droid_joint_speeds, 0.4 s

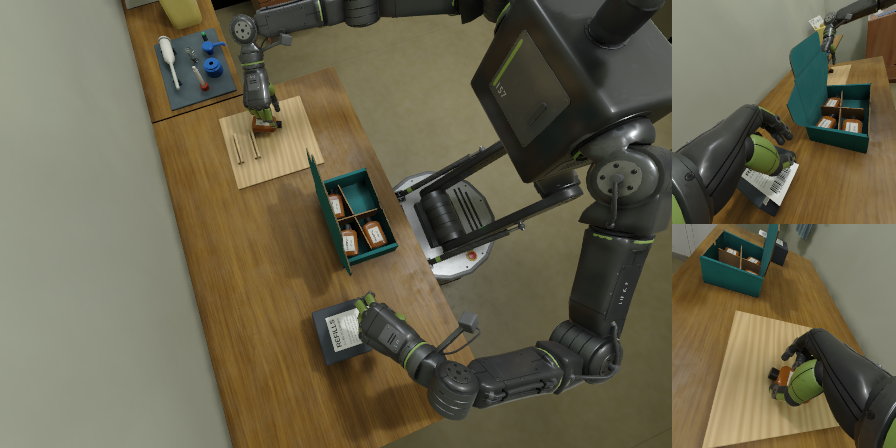R joints 64 37 -53 37 103 -86 -73, 561 -313 835, -18 12 -98, 36 93 5, 26, tips 15 18 124, 15 75 126, 6 43 74, -10 40 66, -21 39 59. L joints 26 53 -10 94 100 -74 -28, 471 276 931, -6 -42 -91, -69 67 -26, 17, tips 15 -31 124, 24 -63 125, 6 -63 125, -10 -40 66, -22 -39 59. Torso joints 398. Base. Camera 561 300 1631, -8 -30 -95, -95 30 -1

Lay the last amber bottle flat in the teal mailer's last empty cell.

[-0.04, -0.11, 0.01, -0.24, -0.03, 0.04, -0.18, 0.84, 0.000, 0.005, 0.000, 0.000, -0.013, 0.000, 0.000, 0.000, 0.000, 0.000, 0.000, 0.000, 0.000, 0.000, 0.000, 0.00, 0.00, 0.00, 0.00, 0.00, 0.00, 0.00, 0.83, 0.000, 0.000, 0.000, 0.000, 0.000, 0.000, 0.000, 0.000, 0.000, 0.000, 0.000, 0.000, 0.000, 0.000, 0.000, 0.000, 0.000, 0.000, 0.000]
